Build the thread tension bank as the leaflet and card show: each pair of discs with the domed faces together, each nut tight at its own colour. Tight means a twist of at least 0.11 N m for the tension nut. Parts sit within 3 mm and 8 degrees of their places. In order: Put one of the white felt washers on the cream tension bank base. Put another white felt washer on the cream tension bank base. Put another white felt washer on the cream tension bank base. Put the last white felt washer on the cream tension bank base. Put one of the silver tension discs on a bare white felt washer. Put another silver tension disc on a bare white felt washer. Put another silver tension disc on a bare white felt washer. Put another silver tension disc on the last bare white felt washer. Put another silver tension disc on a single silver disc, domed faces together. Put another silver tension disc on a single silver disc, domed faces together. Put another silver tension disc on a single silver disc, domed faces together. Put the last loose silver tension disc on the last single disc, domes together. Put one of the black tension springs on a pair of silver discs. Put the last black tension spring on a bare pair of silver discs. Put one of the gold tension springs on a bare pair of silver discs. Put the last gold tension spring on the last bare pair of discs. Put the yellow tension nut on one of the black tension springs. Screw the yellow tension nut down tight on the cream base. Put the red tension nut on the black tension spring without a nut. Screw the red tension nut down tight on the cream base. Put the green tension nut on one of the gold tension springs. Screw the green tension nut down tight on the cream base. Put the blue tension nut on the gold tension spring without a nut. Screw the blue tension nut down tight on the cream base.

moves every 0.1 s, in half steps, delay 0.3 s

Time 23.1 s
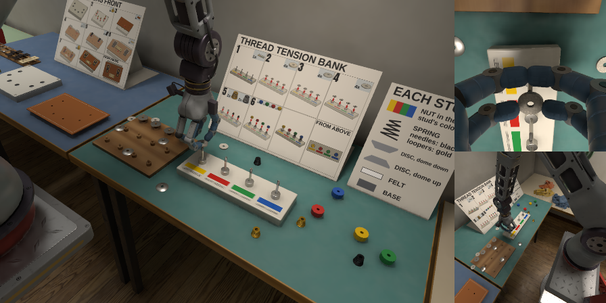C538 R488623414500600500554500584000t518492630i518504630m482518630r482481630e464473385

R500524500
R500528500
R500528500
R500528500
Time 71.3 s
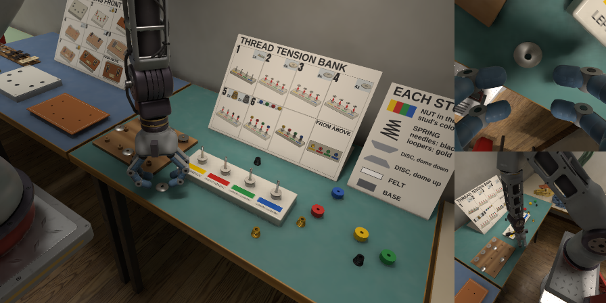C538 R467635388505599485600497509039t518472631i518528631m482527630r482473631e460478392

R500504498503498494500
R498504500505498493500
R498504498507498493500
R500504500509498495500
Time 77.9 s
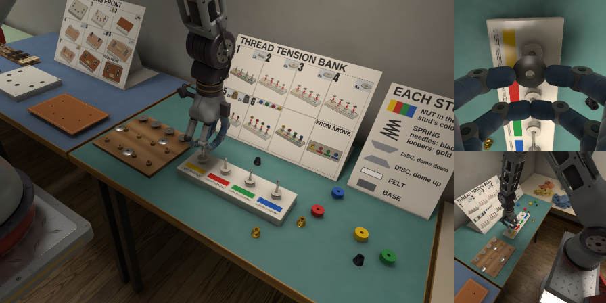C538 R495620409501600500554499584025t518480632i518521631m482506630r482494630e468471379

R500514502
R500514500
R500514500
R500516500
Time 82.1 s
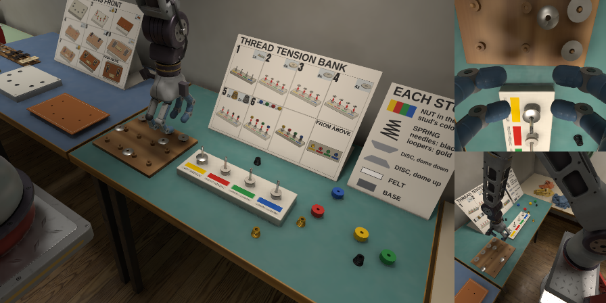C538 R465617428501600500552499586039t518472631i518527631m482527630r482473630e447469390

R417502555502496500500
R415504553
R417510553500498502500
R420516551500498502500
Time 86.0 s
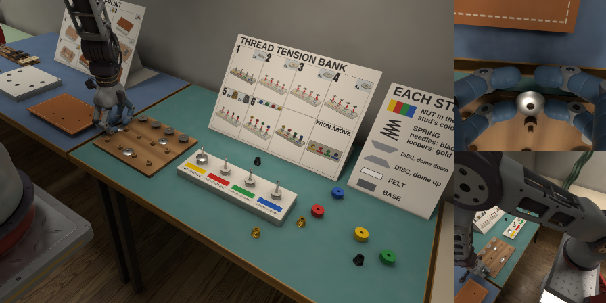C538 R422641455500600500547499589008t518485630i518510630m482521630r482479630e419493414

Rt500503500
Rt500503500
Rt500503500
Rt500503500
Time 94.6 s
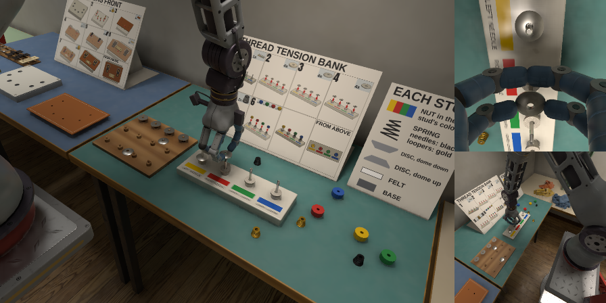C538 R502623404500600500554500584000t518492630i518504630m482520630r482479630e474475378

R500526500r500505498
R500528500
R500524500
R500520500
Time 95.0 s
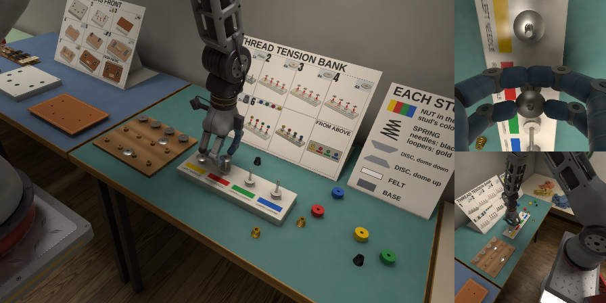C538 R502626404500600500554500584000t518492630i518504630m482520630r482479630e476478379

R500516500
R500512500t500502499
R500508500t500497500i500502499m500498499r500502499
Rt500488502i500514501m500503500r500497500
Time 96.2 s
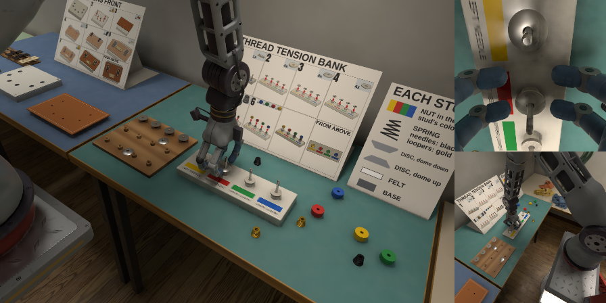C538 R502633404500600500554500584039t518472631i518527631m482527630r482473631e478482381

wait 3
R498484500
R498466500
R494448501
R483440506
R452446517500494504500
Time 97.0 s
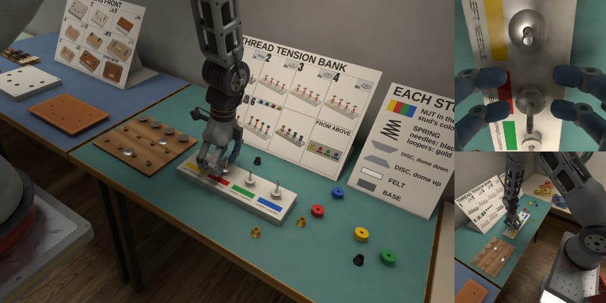C538 R502631405500600500554500584039t518473631i518527631m482527630r482473631e476479380

R421460525499488510500
R402476531500480516500
R398484530499476522500
R398492530501474524500
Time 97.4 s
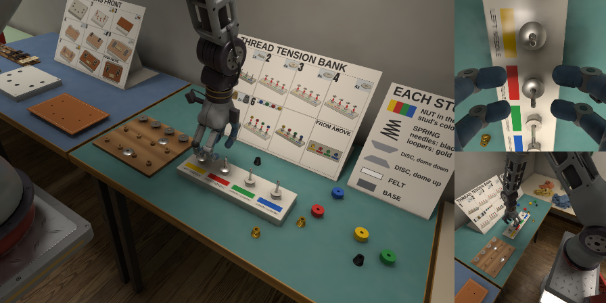C538 R493619408497600500550502587039t518473631i518527631m482527630r482473631e467470378

R396494530501474524500
R396496530503474523500
R398500530505474523500
R398506530505474523500
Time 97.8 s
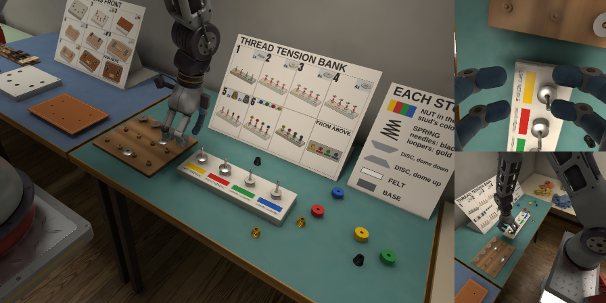C538 R473616413484599498535507593039t518473631i518527631m482527630r482473631e459468383

R400512531505476523500
R406524529507476523500
R417538525510476521500
R437548519510476521500
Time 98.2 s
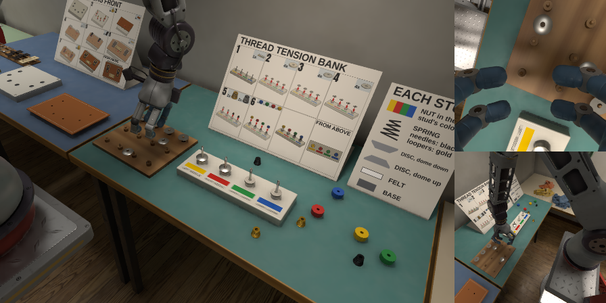C538 R451616419470595496515509598039t518473631i518527631m482527630r482473631e451470390

R461550510510476521500
R483544504510480517500
R494532499509486513500
R500516500
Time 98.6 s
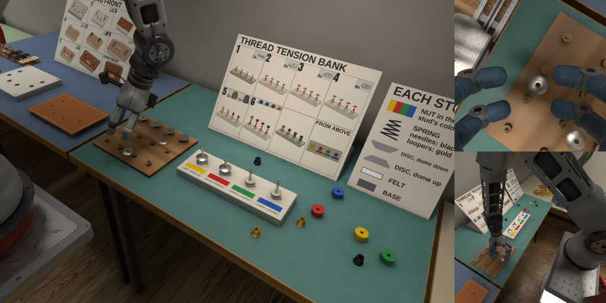C538 R434626423455589494494504600039t518473631i518527631m482527630r482473631e449480399

R500506500502498502500
hold
hold
R502510502
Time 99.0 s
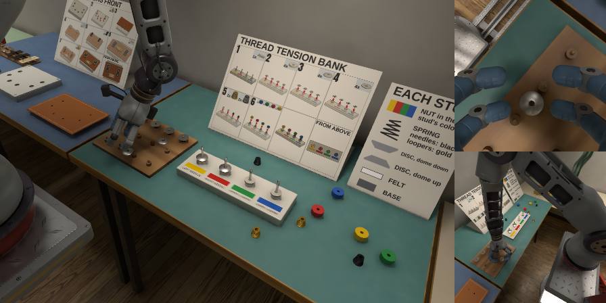C538 R433630423450587494488500599039t518473631i518527631m482527630r482473631e452485402

R502520502
R502530502
R500534500
R500534500
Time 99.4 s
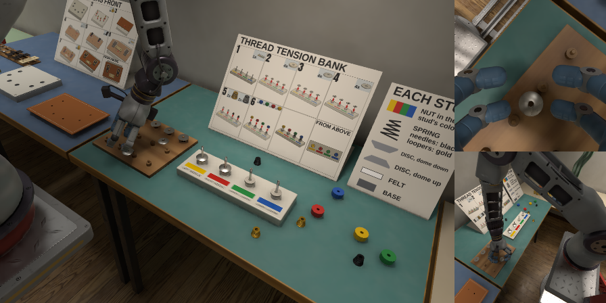C538 R433632424450587494487499599039t518473631i518527631m482527630r482473631e453487403

R498526500
R500514500
hold
hold
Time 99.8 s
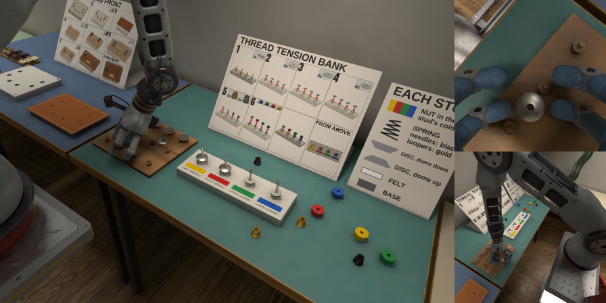C538 R433639424450587494487499599039t518473631i518527631m482527630r482473630e454493406

Rt500503500i500498500m500499501r500501501
Rt500506500i500495500m500496501r500504501
Ri500495500
Ri500495500m500495501r500505501
Rt500502500i500495500m500495500r500505500
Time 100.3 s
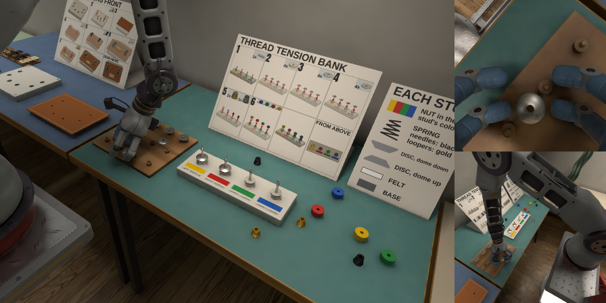C538 R433638424451587494487499599034t518475631i518525631m482527630r482473630e454493406

Ri500495500m500495500r500505500
Rt500502500i500495500m500495500r500505500
Rt500502500i500495500m500495500r500505500
Rt500503500i500495500m500495500r500505500
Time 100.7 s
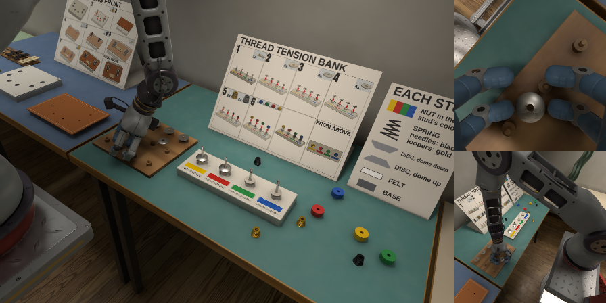C538 R433638424451587494487499599023t518479631i518519631m482523631r482477631e454493406

Rt500503500i500495500m500495500r500505500
Rt500503500i500495500m500499500r500500501
Rt500503500i500495500r500501500
Rt500504500i500495500r500500499
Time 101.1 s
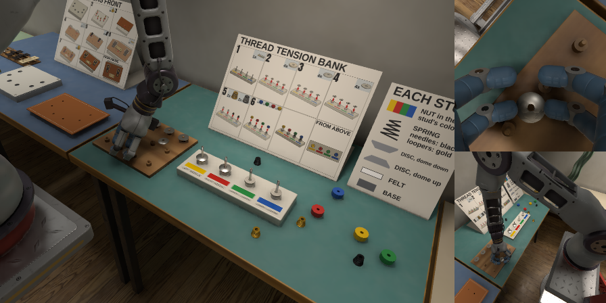C538 R433638424451587494487499599015t518482631i518513631m482520631r482479631e454493406

Rt500504500i500495500r500501500
Rt500504499i500495499r500500501
Rt500503499m500500501r500500501
Rt500503500i500498500
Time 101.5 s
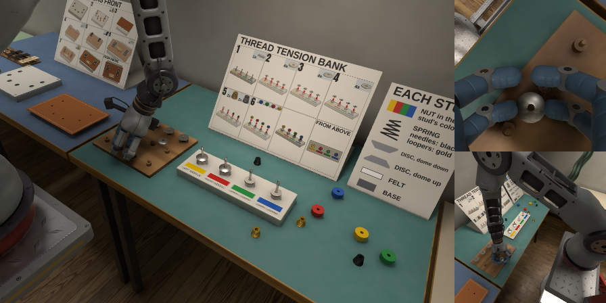C538 R433639424451587494487499599005t518487631i518508631m482520630r482479630e454493406

Rt500503500
Rt500503500
Rt500503500
Rt500503500
Rt500503499
Rt500504499
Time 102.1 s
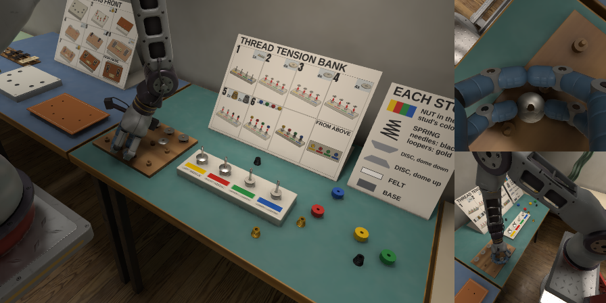C538 R433639424451587494487499599000t518492631i518506631m482521630r482479630e454493406

Rt500500498i500496497m500497499r500503499
Rt500501498i500493496m500494498r500505498
hold
hold
Rt500503498
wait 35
R500502500
R500496500
R500486500
R500466500
R504450498r500506498
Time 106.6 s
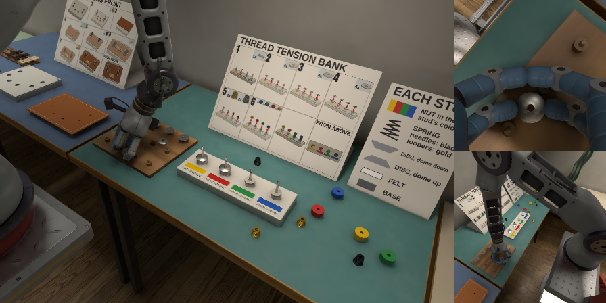C538 R433638424451587494487499599000t518492630i518504630m482520631r482479630e454492406

R515432494498504500500
R529424489498510500500
R550428482500516498500
R571440474500518498500
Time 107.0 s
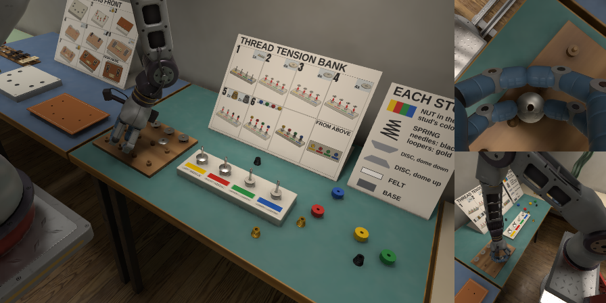C538 R435629423451587495489500599000t518492630i518504630m482520631r482479630e453484401

R586458470498520498500
R594474467498520498500
R597488465500520498500
R599494463500520498500
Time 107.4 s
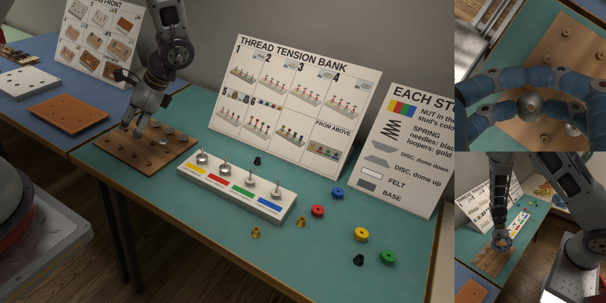C538 R449616418452587501502500600000t518492630i518504630m482520631r482479631e459473388

R599498465500520500500
R599500465500520500500
R599502465500522498500
R597500463500522498500
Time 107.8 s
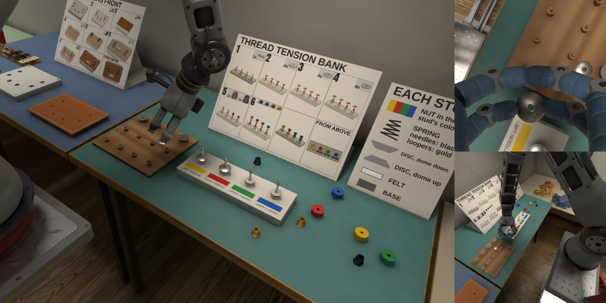C538 R469614411453588508517499599000t518492630i518504630m482520631r482479631e471473378

R599500463500520500500
R601502465500520500500
R599504465500520500500
R592504466500520500500
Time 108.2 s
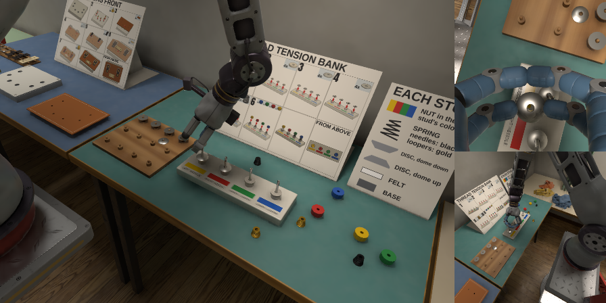C538 R491614404455588516532499595000t518492630i518504630m482520631r482479631e482475368

R580506471502520502500
R565508477502520502500
R546510485500518500500
R529512491500514500500
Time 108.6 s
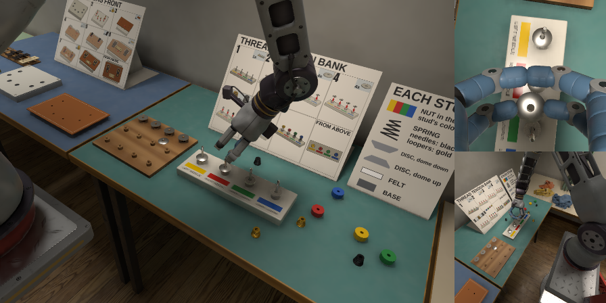C538 R512615397457587524547499588000t518492630i518504630m482520631r482479631e492480360

R513508495
hold
R500500500
hold
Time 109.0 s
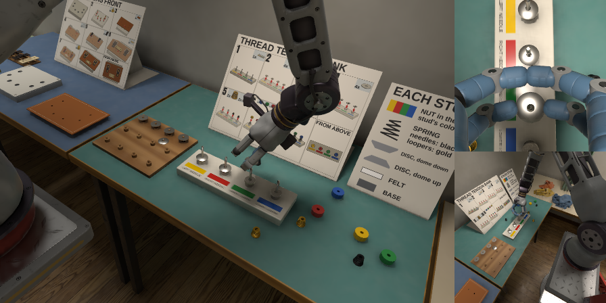C538 R517617395458587528554499584000t518492630i518504630m482520631r482479631e496483357

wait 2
R500506498
R498512496
R500512496
R500508498
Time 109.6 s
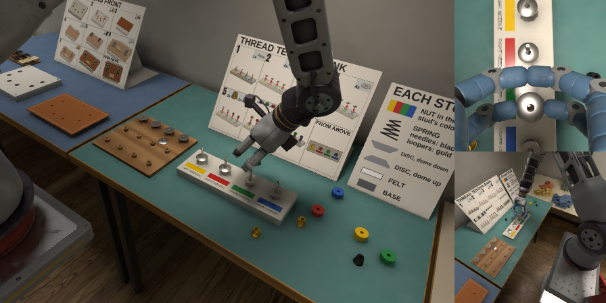C538 R517617395459587528554499584000t518492630i518504630m482520631r482479631e496483357

R500510500
R500512500
R500512500
R500512500
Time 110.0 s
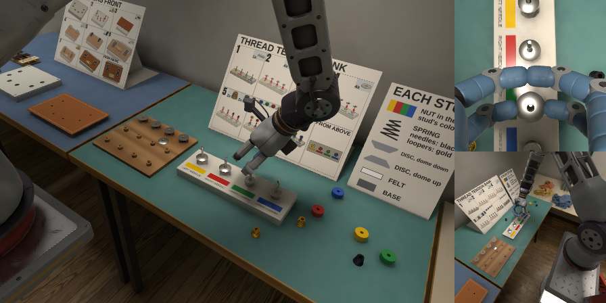C538 R517620394459587528554499584000t518492630i518504630m482520631r482479631e497485357

R500516500
R500520500
R500526500
R500528500
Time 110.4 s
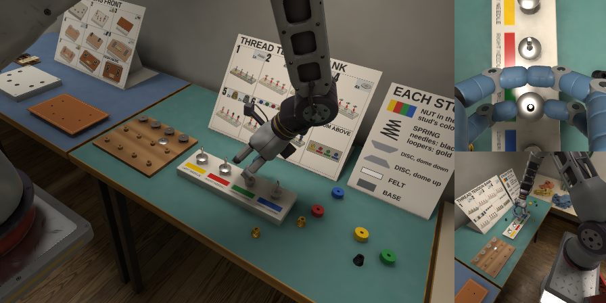C538 R517623394459587528554499584000t518492630i518504630m482520631r482479631e498487358

R500526500
R500520500
R500514500
R500512500r500505498
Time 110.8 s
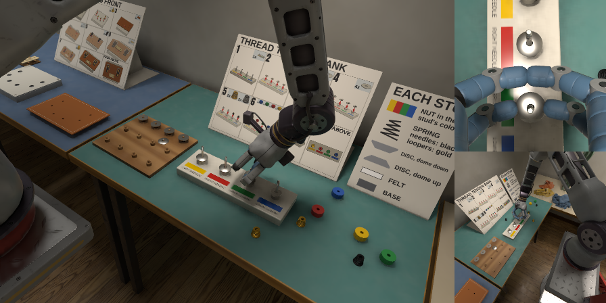C538 R517628394458587527554499584000t518492630i518504630m482520631r482479631e500491359

Rt500497499i500502499m500498498r500502498
Rt500488500i500514500m500503499r500497499
Rt500482501i500522501m500507500r500494500
Ri500521501m500507501r500493501
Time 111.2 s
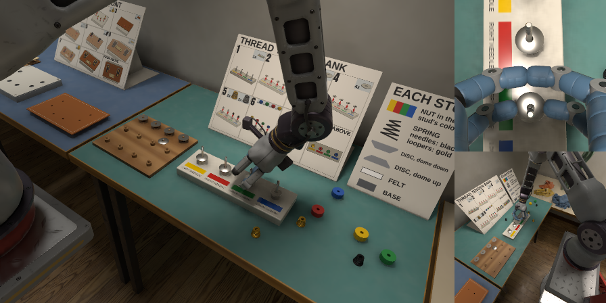C538 R517630394458587528554499584000t518490630i518505630m482520630r482479630e501493359

Rt500492501
Rt500497500m500502500
Ri500502500
hold
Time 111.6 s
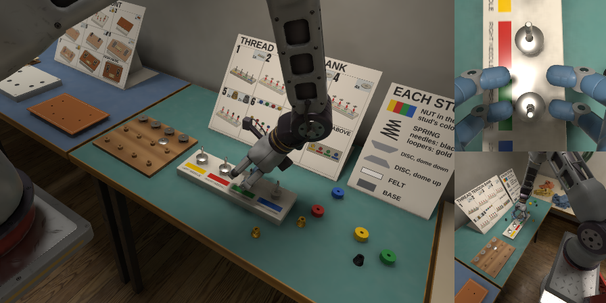C538 R517630394459587528554499584036t518474631i518526631m482527631r482473631e501493359

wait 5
R500486500
R500470502
R496450504
R487442509
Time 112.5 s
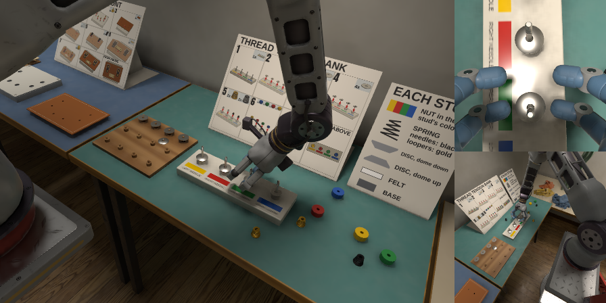C538 R517630394459587528554499584039t518472631i518528631m482527631r482472631e501492359

R463446526498494498500
R440462545496484498500
R423476556496472496500
R419488557496464496500
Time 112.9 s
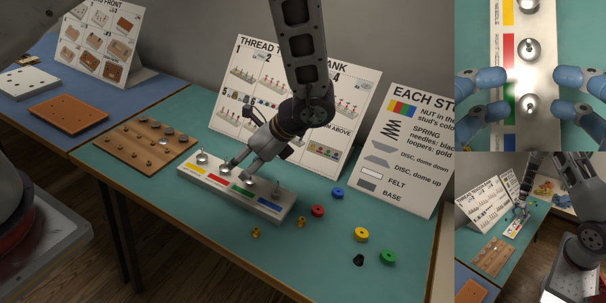C538 R515620396459587527554499584039t518472631i518528631m482527631r482472631e495483359

R417494557495456495500
R419498555494450497500
R419498555494446501500
R419500555494444503500
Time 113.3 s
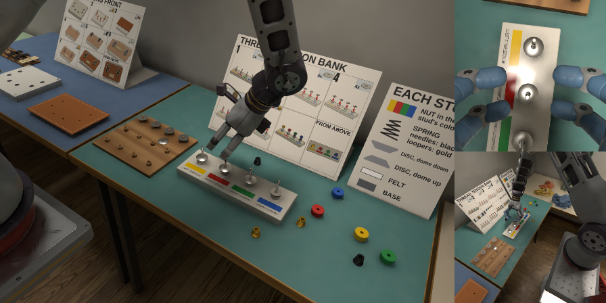C538 R499615407457589516534500594039t518472631i518528631m482527631r482472631e484479371

R421502555494444503500
R423502555493446505500
R423506555495446509500
R425514554494448513500
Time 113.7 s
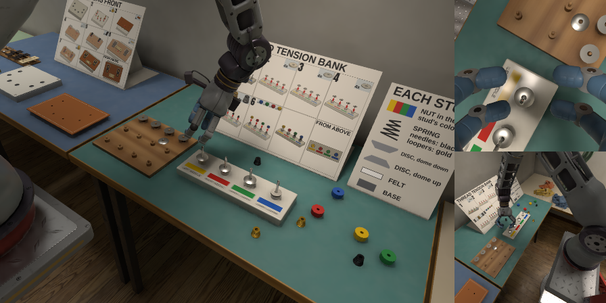C538 R480615419456589491490505599039t518472631i518528631m482527631r482472631e472481385

R432526550496448516500
R438538547498450516500
R456546533498456516500
R473548521498464514500
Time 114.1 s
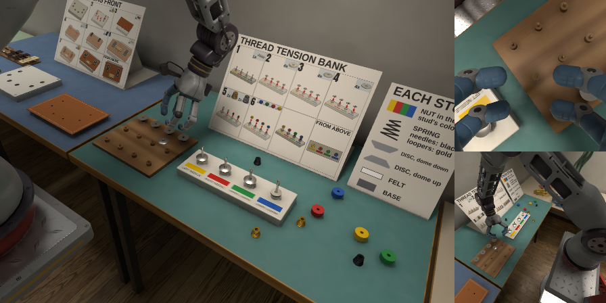C538 R466617429456585472457507590039t518472631i518528631m482527631r482472631e462490400

R489542509499472512500
R496530504501482510500
R500516500501490506500
hold
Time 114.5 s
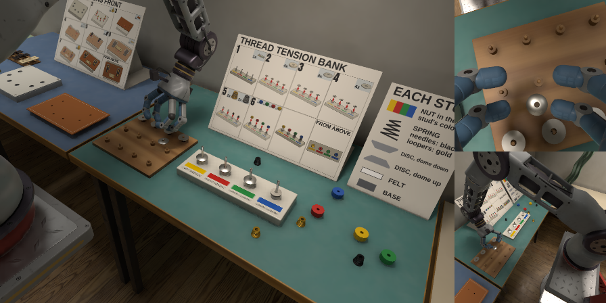C538 R458626434458580458431502572039t518472631i518528631m482527631r482472631e458503409

R500500500
hold
hold
R502508500
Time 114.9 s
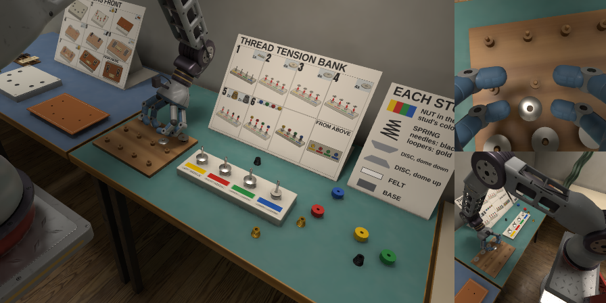C538 R457629434458579455426499568039t518472631i518528631m482527631r482472631e458506410

R502518500
R502530500
R500536500
R500534500
R500524500
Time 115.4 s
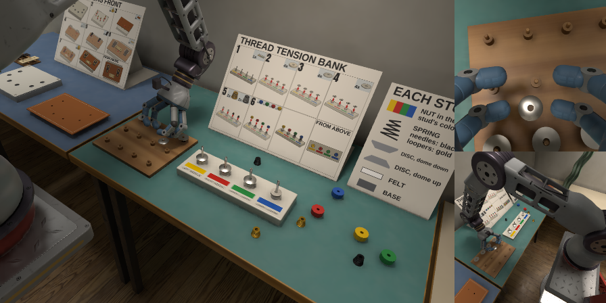C538 R458632435458579455426499568039t518472631i518528631m482527631r482472631e458508411

R500514500
hold
hold
R500502500t500503500i500498500m500498500r500501500
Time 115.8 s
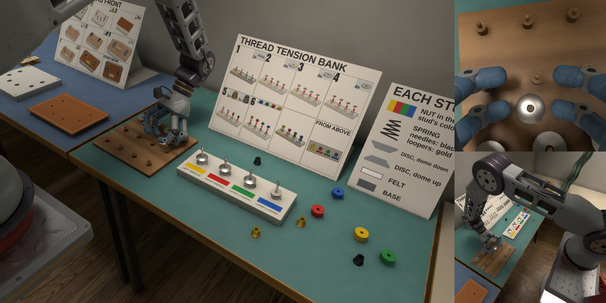C538 R458638434458579455426500568039t518472631i518528631m482527630r482472630e459513412

Rt500506500i500495500m500495500r500505500
R500502500500500500500i500495500
Ri500495500m500495500
Ri500495500m500495500r500505500
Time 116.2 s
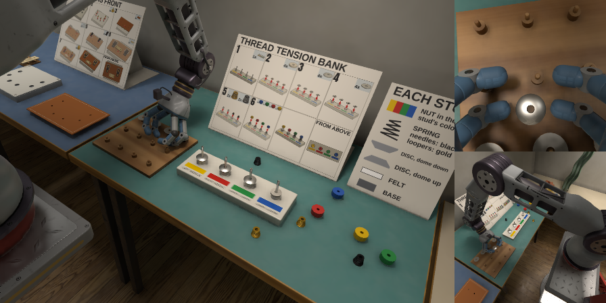C538 R458638434458579455426500568032t518477631i518525631m482525630r482473630e459512412

Rt500501500i500495500r500505501
Rt500502500i500495500m500495501
Rt500503500i500495500m500495501r500505501
Rt500503500i500495500m500499500r500502500
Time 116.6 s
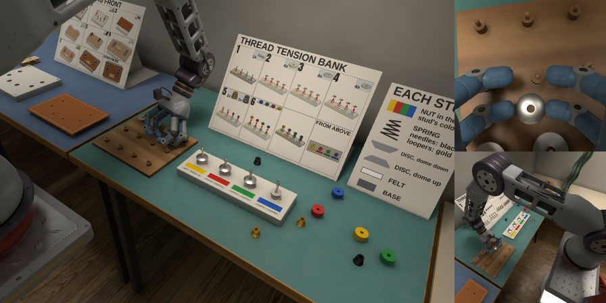C538 R458638435458579455427500568025t518479631i518520631m482521630r482478630e459512412

Rt500504500i500495500m500500499r500501500
Rt500504500i500495500
Rt500504500i500495500
Rt500503500i500495500
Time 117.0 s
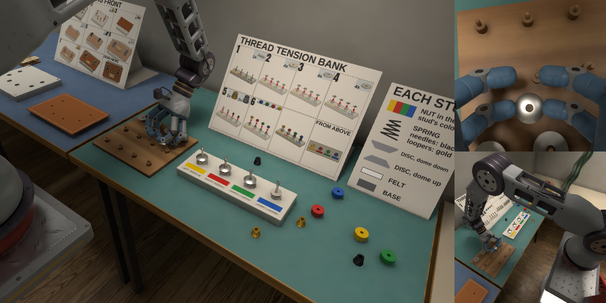C538 R458638435458579455427500568016t518482631i518514631m482520631r482478631e459512412

Rt500503500i500495500
Rt500503500i500495500
Rt500503500i500496500
Rt500503500
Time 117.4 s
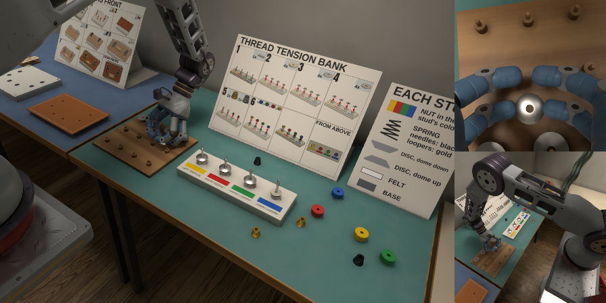C538 R458638435458579455427500568006t518487631i518508631m482520631r482478631e459512412

Rt500503500
Rt500503500
Rt500504499
hold
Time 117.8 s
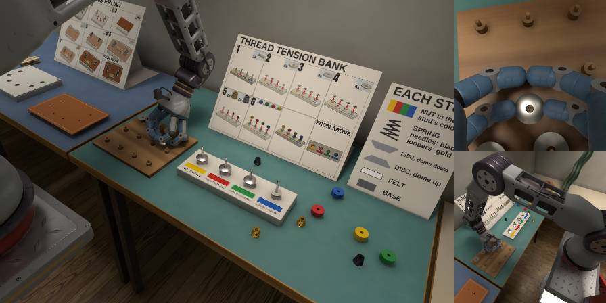C538 R458638435458579455427500568000t518492631i518505631m482520631r482478631e459512412

Rt500504499
Rt500499499i500498499m500499500r500501500
Rt500501498i500495497m500496499r500505499
Rt500502497i500493496m500494498r500506498
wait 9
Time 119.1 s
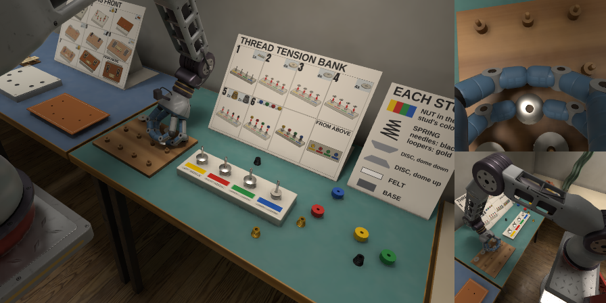C538 R458638435458579455427500568000t518492630i518504630m482519631r482478630e459512412

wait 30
R498496500
R498488500
R500474500
R502460498500502500500
R507446495500508498500
R513436491501514494500
R526434483501522492500
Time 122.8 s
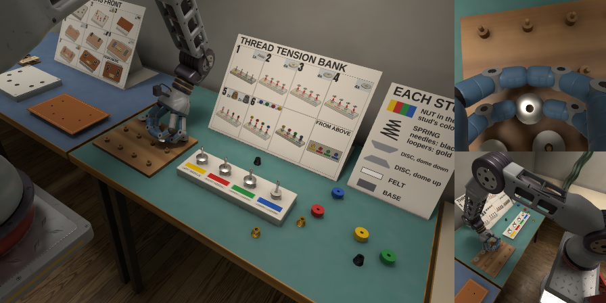C538 R458633434458579455427500568000t518492630i518504630m482520631r482478631e458508411

R537440472501528492500
R549452463503530494500
R555464458503530494500
R562478455503530494500
